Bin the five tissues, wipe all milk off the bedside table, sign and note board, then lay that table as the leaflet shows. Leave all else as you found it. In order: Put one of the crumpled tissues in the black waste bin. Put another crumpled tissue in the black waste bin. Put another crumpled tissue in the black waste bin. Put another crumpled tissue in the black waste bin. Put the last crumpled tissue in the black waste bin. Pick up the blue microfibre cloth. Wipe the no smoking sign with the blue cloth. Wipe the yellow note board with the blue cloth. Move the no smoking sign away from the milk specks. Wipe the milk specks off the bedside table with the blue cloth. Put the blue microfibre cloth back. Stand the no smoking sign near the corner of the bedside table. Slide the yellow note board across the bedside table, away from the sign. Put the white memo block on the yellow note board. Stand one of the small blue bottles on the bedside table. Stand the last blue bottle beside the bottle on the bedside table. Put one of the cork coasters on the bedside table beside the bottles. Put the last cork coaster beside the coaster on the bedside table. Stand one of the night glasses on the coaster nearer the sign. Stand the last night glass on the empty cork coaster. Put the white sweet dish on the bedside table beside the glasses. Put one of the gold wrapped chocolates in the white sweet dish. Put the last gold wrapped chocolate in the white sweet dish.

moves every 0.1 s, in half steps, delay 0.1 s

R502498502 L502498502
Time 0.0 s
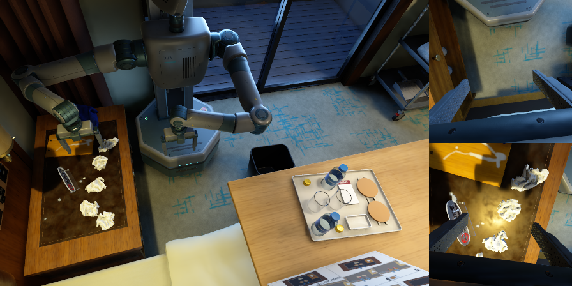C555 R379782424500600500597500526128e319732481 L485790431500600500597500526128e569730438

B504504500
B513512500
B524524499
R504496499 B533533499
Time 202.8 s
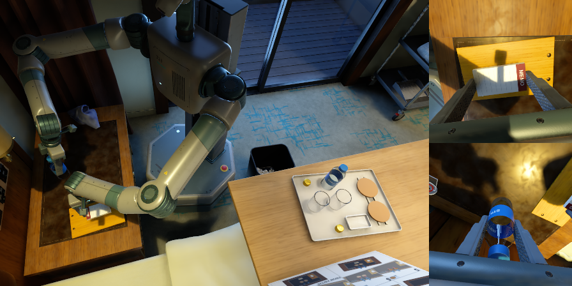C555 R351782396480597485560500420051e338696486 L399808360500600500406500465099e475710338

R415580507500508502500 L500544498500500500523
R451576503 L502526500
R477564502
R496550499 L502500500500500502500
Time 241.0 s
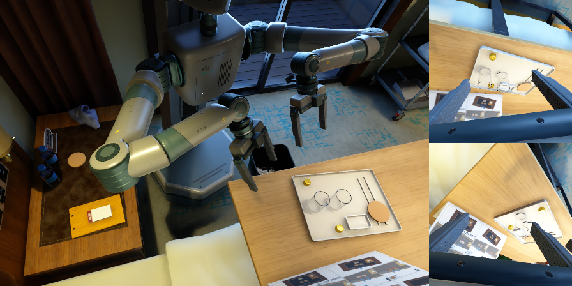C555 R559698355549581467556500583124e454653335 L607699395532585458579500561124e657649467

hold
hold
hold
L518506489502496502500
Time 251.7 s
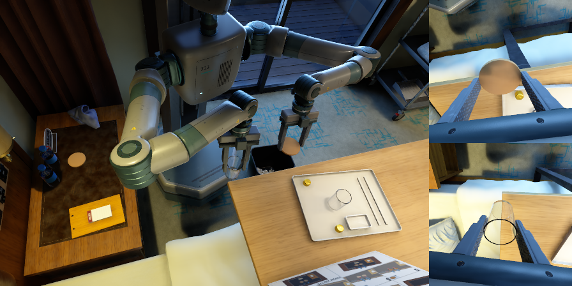C555 R533715370503597475599500512056e457650345 L594726401504597475598501521082e659668466

B454521436
B451522430
B451523430
B454521434
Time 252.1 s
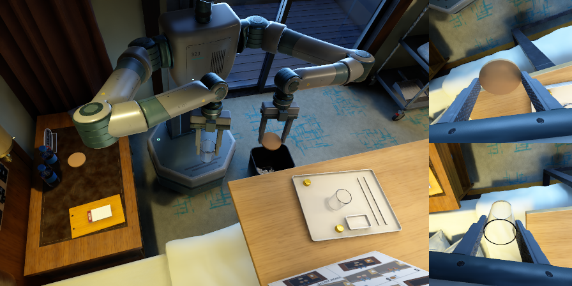C555 R507715389498597475600500493056e427651378 L572725408500597474600500502082e649668457

B460518442
B468514454
B479509470
B491504486
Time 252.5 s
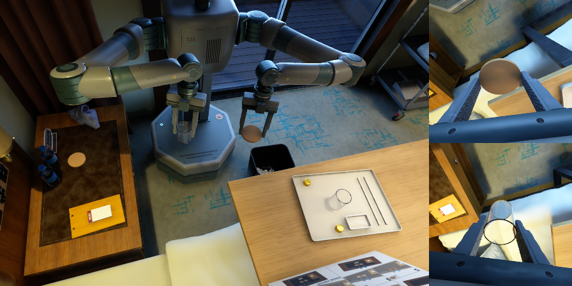C555 R489715407495597475597500477056e410651405 L557725415496597474599500486082e641668452

B502501491
B511500483
B519501469
B526501456
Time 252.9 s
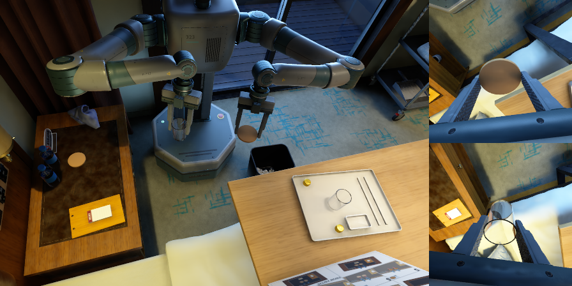C555 R485715406493597476596500473056e404651407 L553725411494597475598501481082e637668442

B532501446
B537500437
B541500429
B543499424
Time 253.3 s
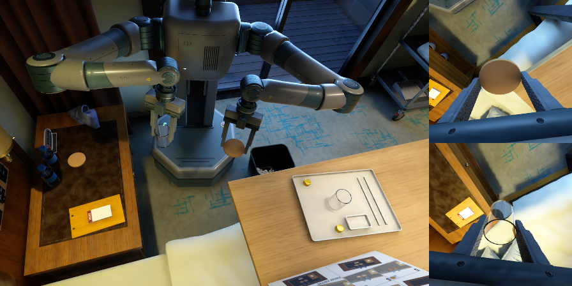C555 R466715396489597477590500457056e386651411 L534725390490597476594501465082e621668404

B545500423
B544500424
B542500427
B538499433
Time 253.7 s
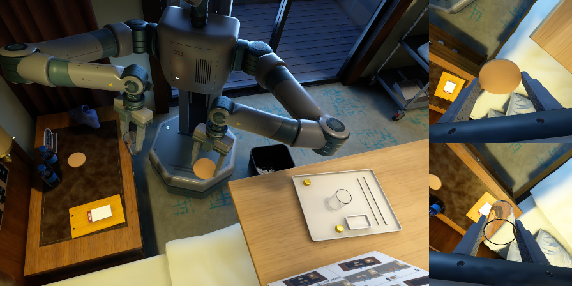C555 R439715389484597480578500438056e365651422 L504725368485597479584501445082e592668362

B534500442
B528500452
B521501463
B513501477
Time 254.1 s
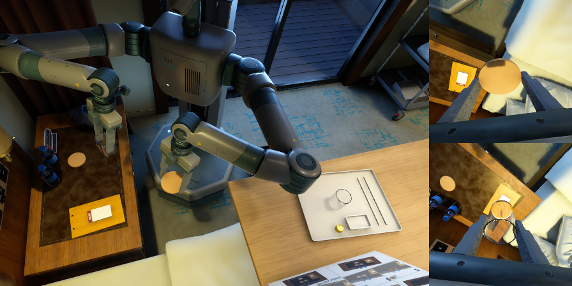C555 R420715388482597483568500427056e354651429 L481725357483597481574500433082e572668341

B505501489
B501501491
B502504482
B504507468
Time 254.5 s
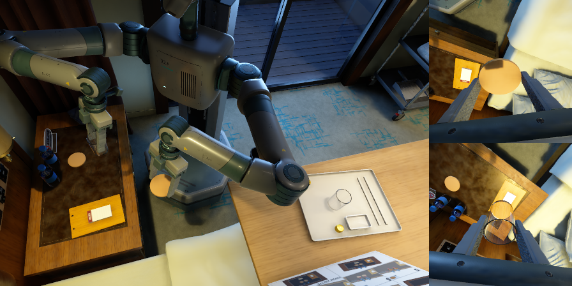C555 R415715389480597484564500423056e350650435 L474725355481597482571501429082e562668333

L498500498 B506510454
B507512443
B508514434
B508516428
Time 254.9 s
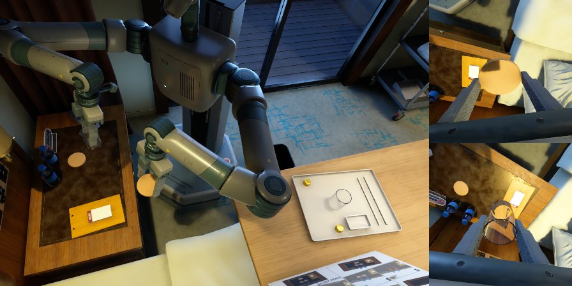C555 R405715398478597487552500415056e347651455 L458725355479597485560501420082e541668320

B509516424
B509516424
B509515426
B508515430
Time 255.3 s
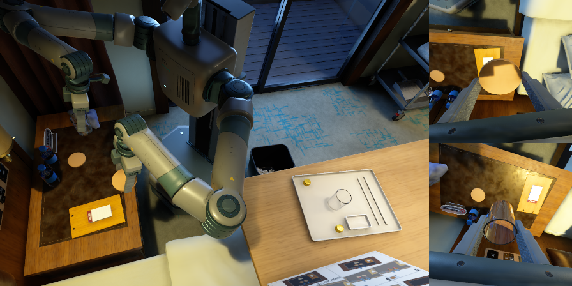C555 R393715414476597492532500405056e350651483 L436725361476597490540501409082e509668308

B508513436
B506511446
B505509458
B503506471
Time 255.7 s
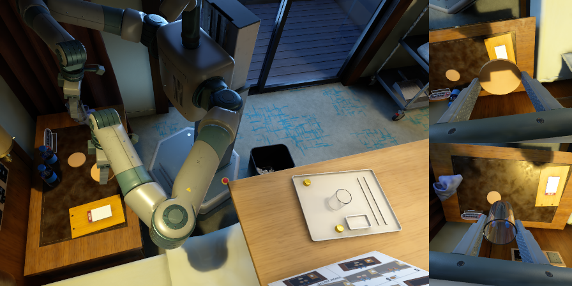C555 R386715429475597496515500401056e355651502 L419725369475597494524501403082e483668304

B502503484
hold
hold
hold
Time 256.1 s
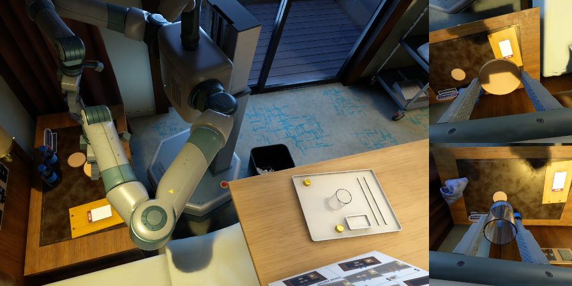C555 R385715432475597497511500401056e356651505 L415725371475597495520501402082e479668304

hold
L492522499500508500500
L483550495500516500500
L467586494500528500500
